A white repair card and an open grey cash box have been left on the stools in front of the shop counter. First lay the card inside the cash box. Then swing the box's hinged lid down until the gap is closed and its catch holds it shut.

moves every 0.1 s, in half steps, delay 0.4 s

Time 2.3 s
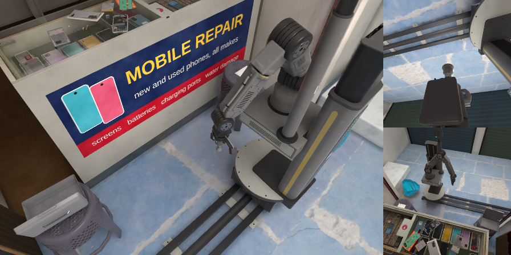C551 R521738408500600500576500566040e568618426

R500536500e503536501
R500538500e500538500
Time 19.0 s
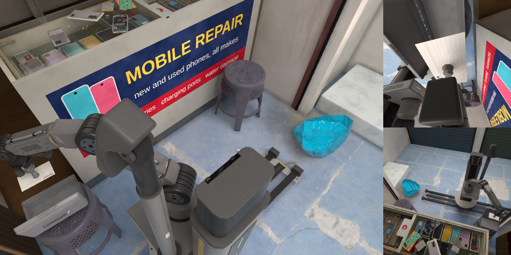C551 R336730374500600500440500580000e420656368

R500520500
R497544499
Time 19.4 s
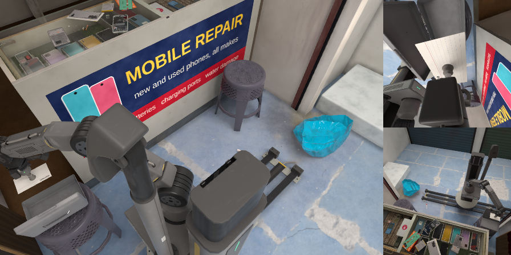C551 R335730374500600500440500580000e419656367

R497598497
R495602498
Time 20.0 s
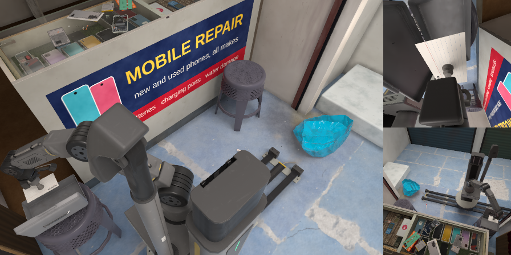C551 R334756373501600500440500580000e411666369

R497532499
R500518500
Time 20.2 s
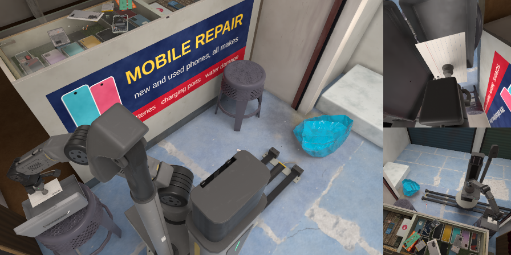C551 R333767373501600500440500580000e407671369

R500508500
hold
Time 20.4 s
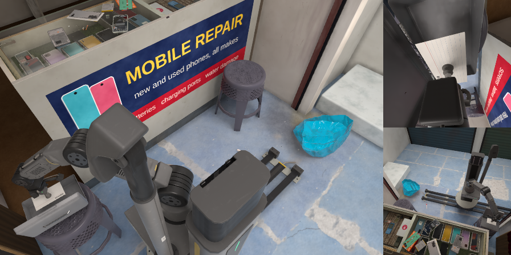C551 R333774373501600500440500580000e405674369

hold
hold
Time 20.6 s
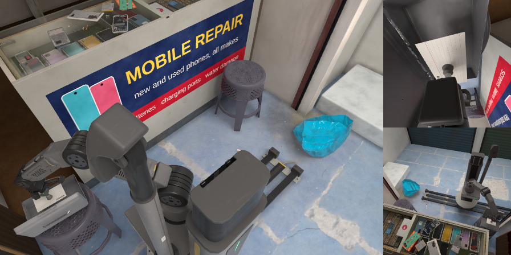C551 R333775373500600500440500580000e404676369

hold
R500520500
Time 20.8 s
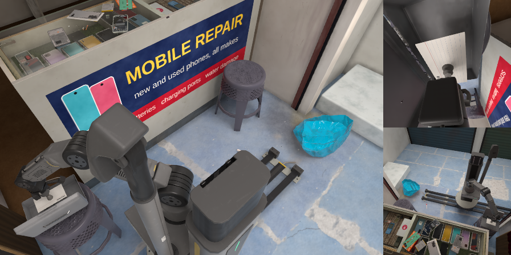C551 R333775373500600500440500580000e404676369

R498542501
R499560503500502500500
R499570503
R498564501
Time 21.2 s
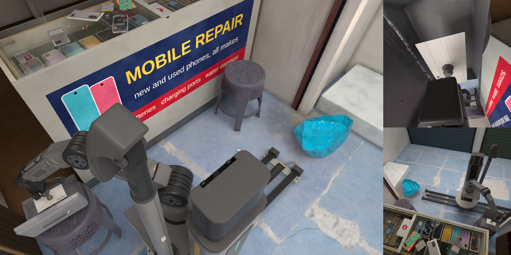C551 R333776373500600500440500580000e404677369

R500550500
R500536500
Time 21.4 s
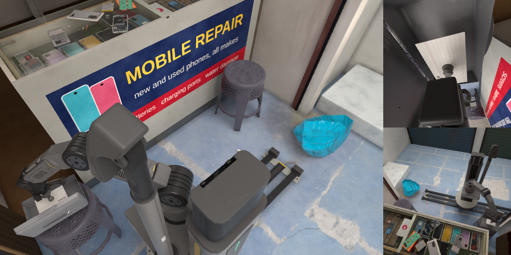C551 R333782373501600500441500581000e402681369

R500526500
R500516500
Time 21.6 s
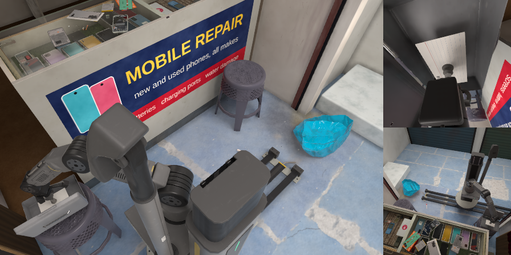C551 R333790373501600500441500581000e400686370

R500510500
R500504500
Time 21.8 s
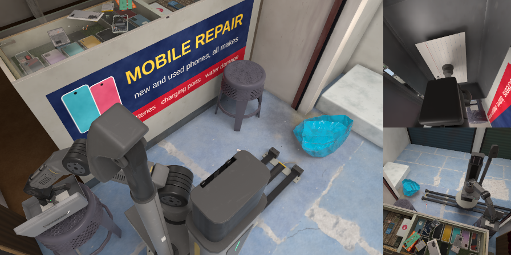C551 R333795373501600500441500581000e399689370

hold
hold
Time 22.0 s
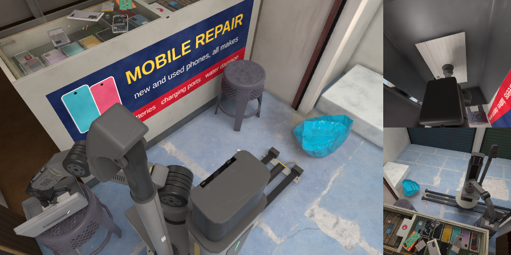C551 R333797373500600500441500581000e398691370

R500500500500500500530
hold
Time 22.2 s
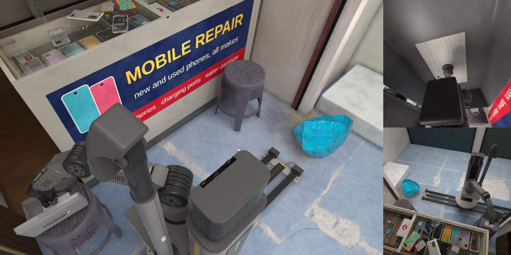C551 R333798373500600500441500581000e398691370

hold
hold
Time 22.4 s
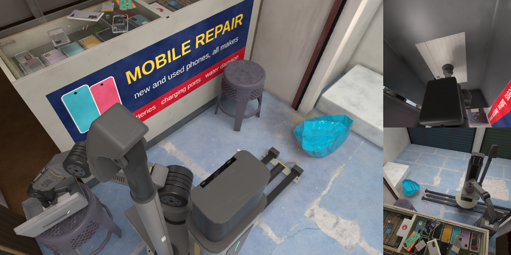C551 R333798373500600500441500581000e398691370

hold
hold
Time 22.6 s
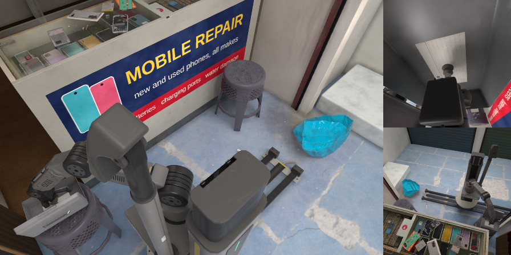C551 R333798373500600500441500581000e398691370

R500490500
R500474500
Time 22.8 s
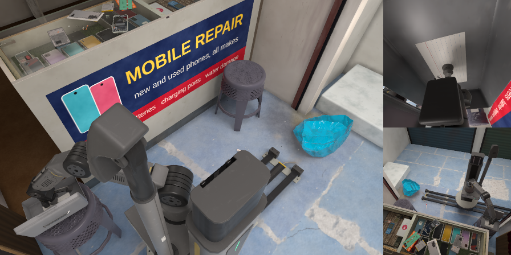C551 R333798373500600500441500581040e398691370

R500452500
R500432500
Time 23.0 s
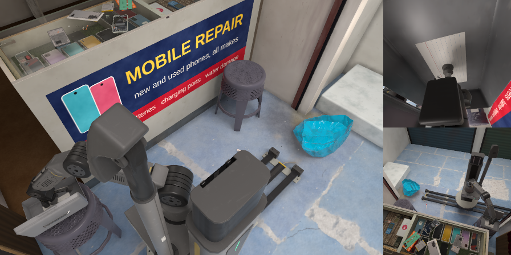C551 R333798373500600500441500581040e398691370

R500428500
R500440500
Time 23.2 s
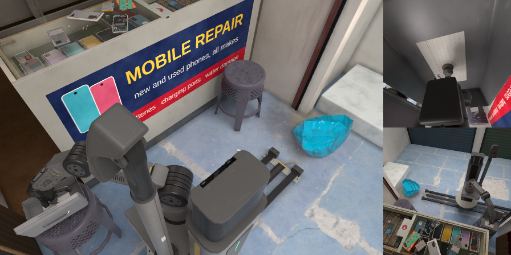C551 R333795373500600500441500581040e399689370

R500456500
R500472500
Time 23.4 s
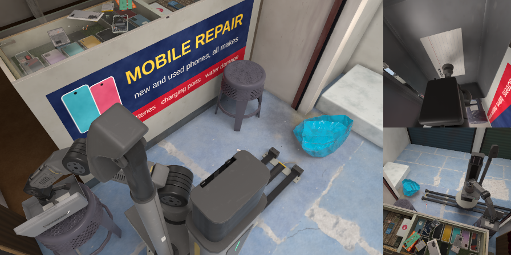C551 R333788373500600500441500581040e401684370

R500486500
hold
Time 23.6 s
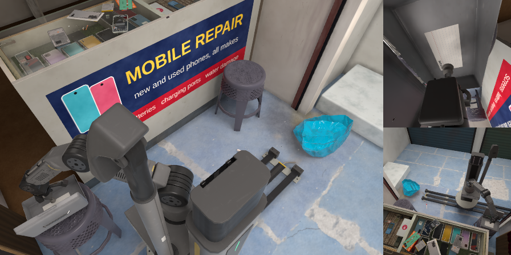C551 R333781373500600500441500581040e403679370

hold
hold
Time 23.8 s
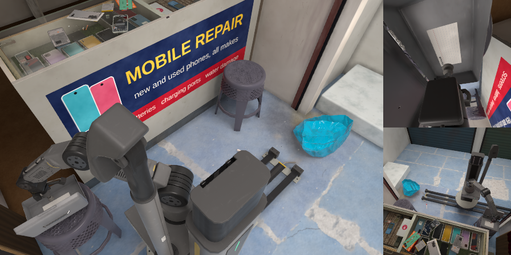C551 R333777373500600500441500581040e404677370

hold
hold
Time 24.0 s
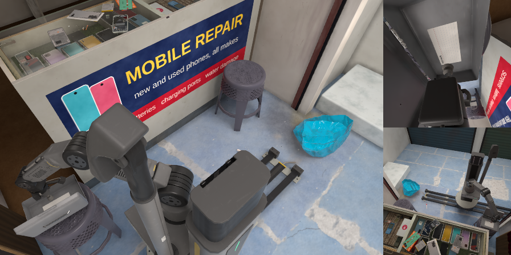C551 R333777373500600500441500581040e404677370

R506480493503500503500
R513456484507500506500
R520434473509500507500
R524424467512500508500
R527414464513500510500
